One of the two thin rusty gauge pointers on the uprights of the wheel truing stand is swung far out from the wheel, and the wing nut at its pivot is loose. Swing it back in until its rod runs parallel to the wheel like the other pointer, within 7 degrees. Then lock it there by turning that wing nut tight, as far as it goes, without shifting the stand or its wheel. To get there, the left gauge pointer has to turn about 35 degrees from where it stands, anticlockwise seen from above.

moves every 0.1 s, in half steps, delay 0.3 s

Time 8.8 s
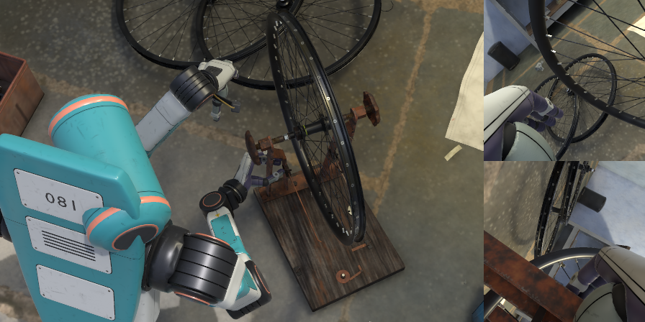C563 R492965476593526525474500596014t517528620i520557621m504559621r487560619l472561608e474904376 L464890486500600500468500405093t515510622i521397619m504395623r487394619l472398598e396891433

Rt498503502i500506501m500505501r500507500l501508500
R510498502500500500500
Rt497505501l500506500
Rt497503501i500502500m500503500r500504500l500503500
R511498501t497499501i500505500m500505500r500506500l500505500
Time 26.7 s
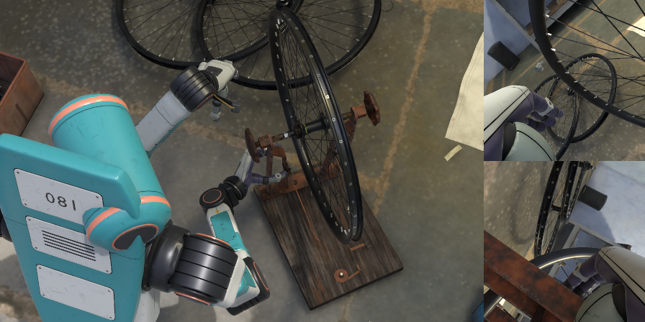C563 R492965478594526524475500597051t515513622i520580623m504578623r487578619l471577607e473903378 L464890486500600500468500405093t515510622i521397619m504395623r487394619l472398598e396891433

Rt500502500
hold
R496498498
R484498493
R467494485
R455488479
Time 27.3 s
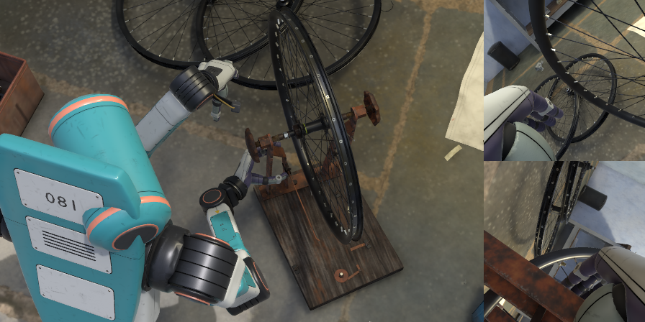C563 R492965478594526524475500597060t515509622i521585623m504585623r487585619l472587605e473903378 L464890486500600500468500405093t515510622i521397619m504395623r487394619l472398598e396891433

R449484477
R445478477
R443472476
R447470476500500504500
R457470478499500508500
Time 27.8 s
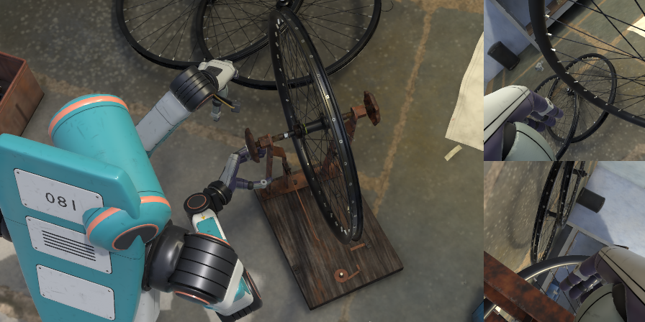C563 R481962473593526524475500597060t515510622i521585623m504585623r487585619l472587605e470905374 L464890486500600500468500405093t515510622i521397619m504395623r487394619l472398598e396891433

R466474482499500508500
R474476486498500505500
R486486492498500504500
hold
hold
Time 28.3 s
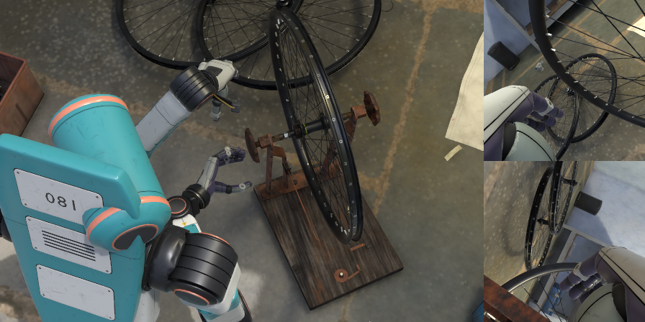C563 R469955468592531524475500597060t515510622i521585623m504585623r487585619l472587605e465906365 L464890486500600500468500405093t515510622i521397619m504395623r487394619l472398598e396891433

hold
hold
hold
hold
hold
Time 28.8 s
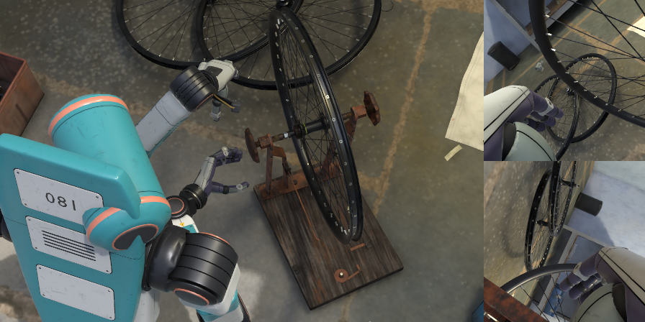C563 R468954467591533524475500597060t515510622i521585623m504585623r487585619l472587605e464906363 L464890486500600500468500405093t515510622i521397619m504395623r487394619l472398598e396891433

hold
hold
hold
hold
hold
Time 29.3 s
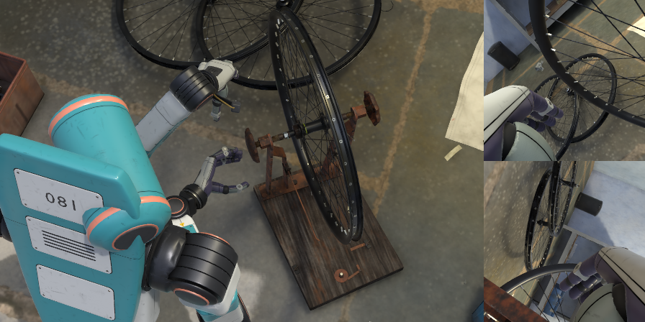C563 R468954467591533524475500597060t515510622i521585623m504585623r487585619l472587605e464906363 L464890486500600500468500405093t515510622i521397619m504395623r487394619l472398598e396891433

done
